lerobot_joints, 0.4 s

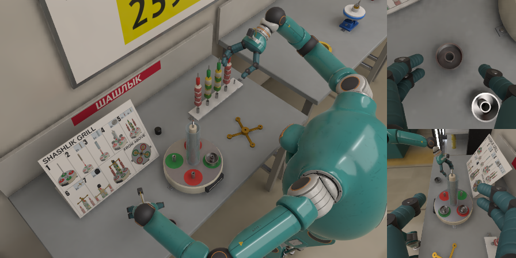R joints 69 57 -12 113 -74 73 -98, 441 -73 454, 22 85 -47, 97 -24 0, 74, tips 0 -46 146, 12 44 147, -12 46 146. L joints 48 80 -49 82 -74 51 -131, 535 417 78, 36 -35 -86, -70 -72 0, 79, tips 0 49 146, 12 -48 147, -12 -48 147. Torso joints 473. Base. Camera 91 804 1334, 31 -51 -80, -86 -51 0
{"right_j1.pos": 69.2, "right_j2.pos": 57.3, "right_j3.pos": -12.2, "right_j4.pos": 112.5, "right_j5.pos": -74.1, "right_j6.pos": 73.4, "right_j7.pos": -98.3, "right_grip.pos": 59, "right_thumb_x.pos": 0.0, "right_thumb_y.pos": -46.4, "right_thumb_z.pos": 145.6, "right_index_x.pos": 11.5, "right_index_y.pos": 44.5, "right_index_z.pos": 146.7, "right_middle_x.pos": -11.5, "right_middle_y.pos": 45.7, "right_middle_z.pos": 146.4, "left_j1.pos": 47.9, "left_j2.pos": 79.7, "left_j3.pos": -48.5, "left_j4.pos": 82.0, "left_j5.pos": -73.9, "left_j6.pos": 51.4, "left_j7.pos": -130.7, "left_grip.pos": 63, "left_thumb_x.pos": 0.0, "left_thumb_y.pos": 48.7, "left_thumb_z.pos": 145.7, "left_index_x.pos": 11.5, "left_index_y.pos": -47.9, "left_index_z.pos": 147.0, "left_middle_x.pos": -11.5, "left_middle_y.pos": -47.9, "left_middle_z.pos": 147.0, "t1.pos": 473.3, "forward.pos": 0.0, "left.pos": 0.0, "turn_left.pos": 0.0}

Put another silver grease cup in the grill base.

{"right_j1.pos": 69.2, "right_j2.pos": 57.2, "right_j3.pos": -12.3, "right_j4.pos": 112.6, "right_j5.pos": -74.3, "right_j6.pos": 73.4, "right_j7.pos": -98.1, "right_grip.pos": 59, "right_thumb_x.pos": 0.0, "right_thumb_y.pos": -46.6, "right_thumb_z.pos": 145.5, "right_index_x.pos": 11.5, "right_index_y.pos": 44.8, "right_index_z.pos": 146.7, "right_middle_x.pos": -11.5, "right_middle_y.pos": 46.2, "right_middle_z.pos": 146.4, "left_j1.pos": 48.0, "left_j2.pos": 77.3, "left_j3.pos": -49.4, "left_j4.pos": 80.5, "left_j5.pos": -75.2, "left_j6.pos": 50.4, "left_j7.pos": -130.7, "left_grip.pos": 56, "left_thumb_x.pos": 0.0, "left_thumb_y.pos": 43.7, "left_thumb_z.pos": 145.7, "left_index_x.pos": 11.5, "left_index_y.pos": -43.9, "left_index_z.pos": 147.0, "left_middle_x.pos": -11.5, "left_middle_y.pos": -43.9, "left_middle_z.pos": 147.0, "t1.pos": 473.3, "forward.pos": 0.1, "left.pos": 0.0, "turn_left.pos": 0.0}
